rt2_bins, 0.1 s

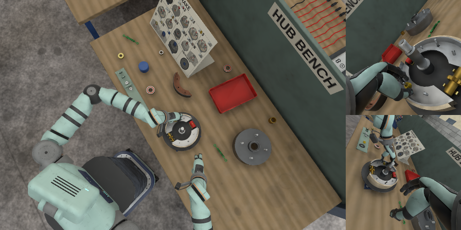R 478 -249 192, 1 0 -100, 86 50 1, 47, tips 13 9 105, 20 69 105, 5 69 105. L 578 -22 71, 1 -2 -100, -90 44 -2, 21, tips 13 -23 104, 21 -56 105, 5 -56 105. Base. Camera 429 -155 1235, 13 13 -98, 69 -72 0

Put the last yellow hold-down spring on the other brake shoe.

0 128 132 127 128 128 128 113 128 131 128 128 126 128 128 126 128 128 128 133 128 128 128 187 128 128 128 128 128 128 128 128 128 128 128 128
